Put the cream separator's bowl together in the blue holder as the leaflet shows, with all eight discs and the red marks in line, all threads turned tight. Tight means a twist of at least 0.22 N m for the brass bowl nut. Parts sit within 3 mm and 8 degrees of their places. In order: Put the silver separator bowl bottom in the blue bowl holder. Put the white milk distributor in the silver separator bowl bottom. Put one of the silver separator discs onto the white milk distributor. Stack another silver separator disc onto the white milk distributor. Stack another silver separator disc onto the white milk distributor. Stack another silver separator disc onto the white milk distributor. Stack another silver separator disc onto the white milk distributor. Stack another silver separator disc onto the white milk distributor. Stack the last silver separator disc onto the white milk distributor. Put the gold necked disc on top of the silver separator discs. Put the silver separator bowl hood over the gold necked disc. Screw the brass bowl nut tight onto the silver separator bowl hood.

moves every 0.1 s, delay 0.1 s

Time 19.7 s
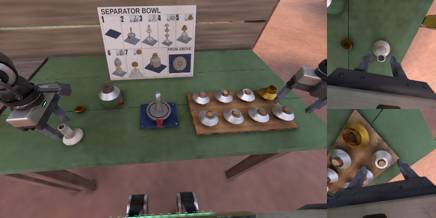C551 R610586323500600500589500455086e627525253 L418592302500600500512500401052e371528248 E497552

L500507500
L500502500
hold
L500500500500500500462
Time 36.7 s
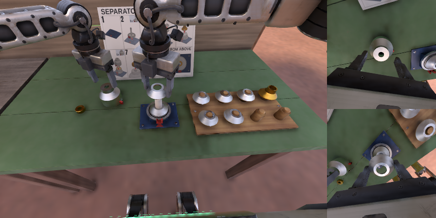C551 R494573326500600500589500455068e564510309 L442581347500600500594500465077e398522290 E497552

R500536502
R500542500
R500538500
R500528500
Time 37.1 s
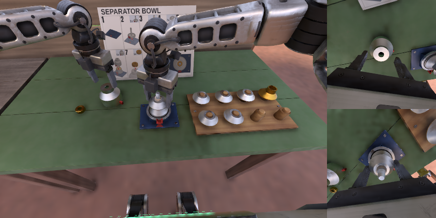C551 R494587326500600499589499455068e563516311 L442582347500600500594500465077e398522290 E497552

R500516500
R500507500500500500514
hold
hold
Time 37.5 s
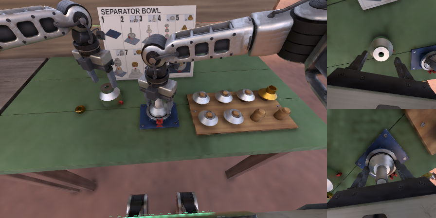C551 R494593326500600500589500455082e562521311 L442582347500600500594500465077e398522290 E497552

hold
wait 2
R500489500
R500476500
R500461500
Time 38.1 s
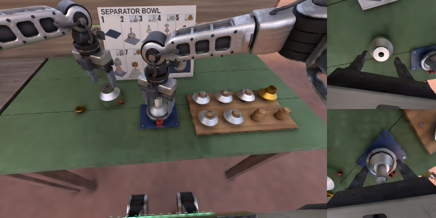C551 R494590326500600500589500455082e563520311 L442582347500600500594500465077e398522290 E497552

R502452500500500500504
R512452503
R525460506
R539478508e535488489
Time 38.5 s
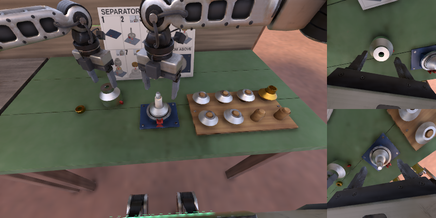C551 R498571327500600500589500455086e566511309 L442582347500600500594500465077e398522290 E497552

R549495510e542497487
R553506511e543505486
R554510512e542508484
R554511512
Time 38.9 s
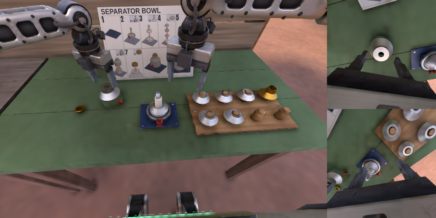C551 R518569332500600500589500455086e582509304 L442581347500600500594500465077e398522290 E497552

R553511511
R553511511
R553511511
R553511512
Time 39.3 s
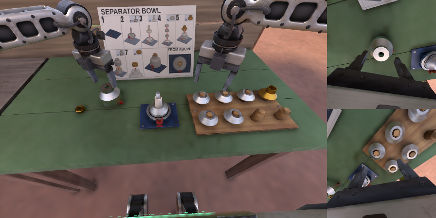C551 R544574337500600500589500455086e602515294 L442581347500600500594500465077e398522290 E497552

R553511511e524507479
R554511511e521506480
R553511512e518506481
R552512512e515507483
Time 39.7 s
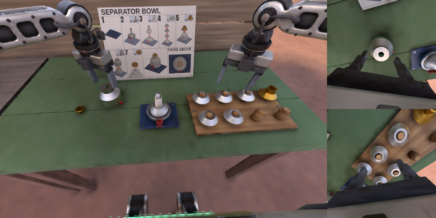C551 R564579342500600500589500455086e609518287 L442582347500600500594500465077e398523290 E497552

R549513511e511507487
R538513508
R524512505
R511510502
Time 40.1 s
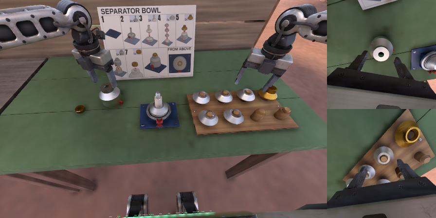C551 R583584346500600499589500455086e614521281 L442581347500600500594500465077e398522290 E497552

R503507501
R500503500
hold
hold
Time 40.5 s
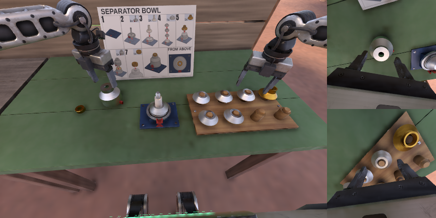C551 R584586346500600500589500455086e614521281 L442581347500600500594500465077e398522290 E497552

R500509500
R500518501
R500521501
R500518500
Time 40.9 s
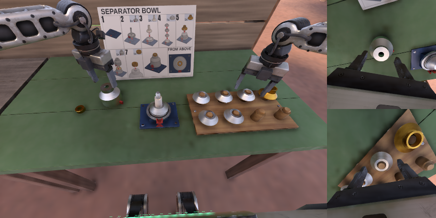C551 R584591346500600499589500455086e614523282 L442581347500600500594500465077e398522290 E497552

R500512500
R500506500
R500502500
R500501500
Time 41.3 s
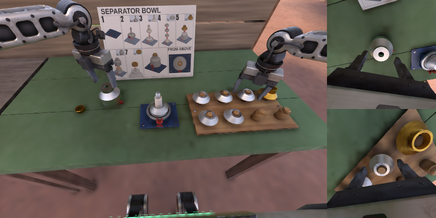C551 R584595346500600500589500455086e614524282 L442581347500600500594500465077e398522290 E497552

R500500500500500500473
hold
hold
hold
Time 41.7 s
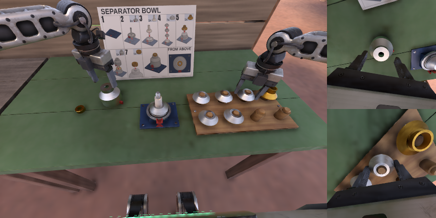C551 R584596346500600500589500455068e614525282 L442581347500600500594500465077e398522290 E497552

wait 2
R500490500
R497479499
R483471497
R468471493
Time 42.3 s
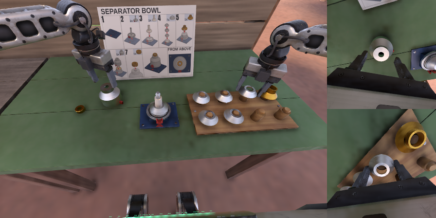C551 R583590346500600500589500455068e614523282 L442581347500600500594500465077e398522290 E497552

R456477490e491488510
R451485489500500500500e488488513
R449489489
R448491489
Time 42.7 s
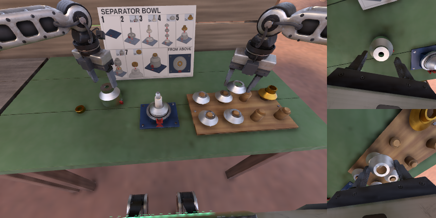C551 R564581342501600500589500455068e611519286 L442581347500600500594500465077e398522290 E497552

R448491488
R448491488
R448490489
R448490489e469490521
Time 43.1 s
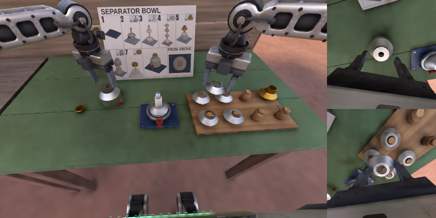C551 R542577337500600500589500455068e602516294 L442581347500600500594500465077e398522290 E497552

R449491488e468489519
R449491488
R449490489
R448490489
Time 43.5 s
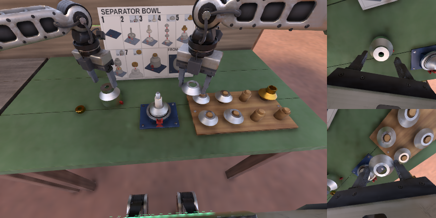C551 R520573331501600500589500455068e588512302 L442581347500600500594500465077e398522290 E497552

R449491489
R452493489
R462497491
R474500494
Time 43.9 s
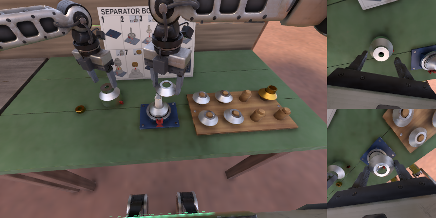C551 R499570327501600500589499455068e570510308 L442581347500600500594500465077e398522290 E497552

R487503498
R496504500
R500503500
hold
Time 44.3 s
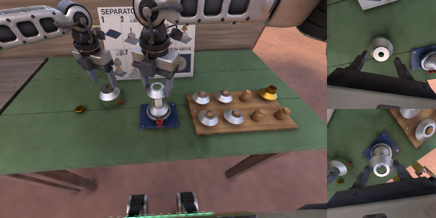C551 R494571326500600500589500455068e564510309 L442581347500600500594500465077e398522290 E497552

hold
hold
R501511502
R501523503e499508502
R501535502
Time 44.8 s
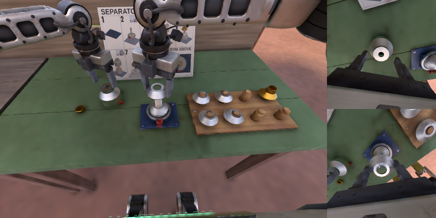C551 R494574326500600500589500455068e564512310 L442581347500600500594500465077e398522290 E497552

R500540501
R500537500
R500527500
R500515500
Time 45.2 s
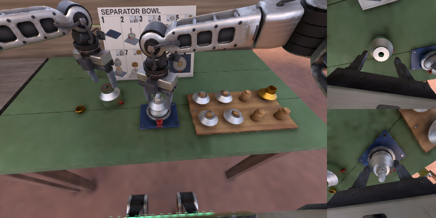C551 R494590326500600500589500455068e563520311 L442582347500600500594500465077e398523290 E497552

R500506500500500500514
R500502500
hold
hold
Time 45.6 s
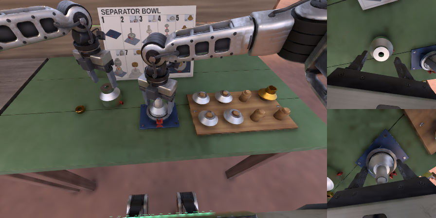C551 R494592326500600500589500455082e563521311 L442582347500600500594500465077e398523290 E497552

hold
hold
R500488500
R500475500
R500460500
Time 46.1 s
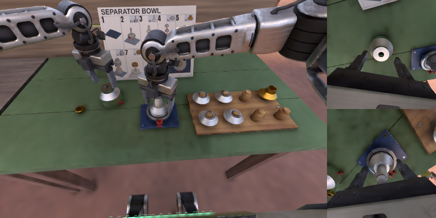C551 R494589326500600500589500455082e563520311 L442582347500600500594500465077e398523290 E497552

R502451500500500500504
R513451499
R527459497
R541479495e539487487
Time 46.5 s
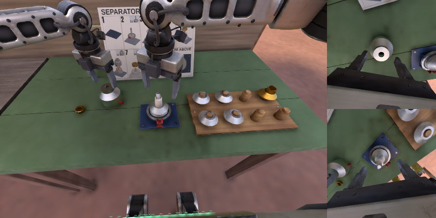C551 R498570326500600500589500455086e566511309 L442582347500600500594500465077e398523290 E497552

R551498494
R554510494
R554515494
R554518494
